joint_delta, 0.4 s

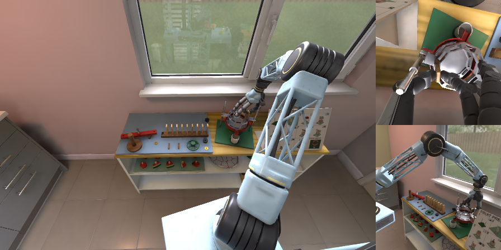R joints 48 49 16 79 -10 56 -111, 684 -468 193, 0 8 -100, 18 98 8, 5, tips 0 -17 175, 30 100 175, 0 12 178, -30 94 176. Torso joints 507. Camera 17 180 919, 66 -19 -72, -28 -96 0

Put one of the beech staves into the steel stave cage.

R500498500499500503500506t500496500i500500500m500505500r500501500
